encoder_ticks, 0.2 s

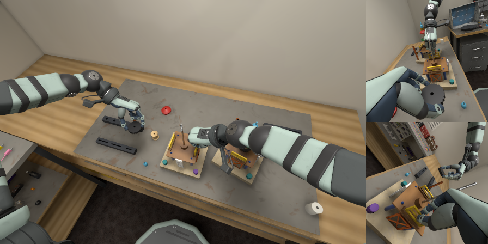R joints 132 21 32 109 -6 -18 -84, 468 -11 135, 14 12 -98, 2 99 12, 0, tips 13 32 104, 14 44 106, 6 38 54, -8 36 48. L joints 135 41 15 90 -12 -63 -54, 461 217 168, -48 -26 -84, -48 88 0, 30, tips 13 -9 104, 12 -66 105, 6 -37 55, -8 -36 48. Torso joints 679. Base. Camera 219 -87 675, 50 23 -83, 32 -94 -7
3549,2285,2417,3288,1979,1842,1095,0,13,32,104,14,44,106,6,38,54,-8,36,48,3582,2513,2216,3071,1913,1332,1438,30,13,-9,104,12,-66,105,6,-37,55,-8,-36,48,679,0,0,2048

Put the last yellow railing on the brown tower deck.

3546,2285,2416,3287,1978,1844,1093,0,14,40,101,15,37,104,6,38,54,-8,36,48,3582,2513,2216,3071,1913,1332,1438,15,13,-17,103,13,-58,104,6,-37,55,-8,-36,48,679,0,0,2048
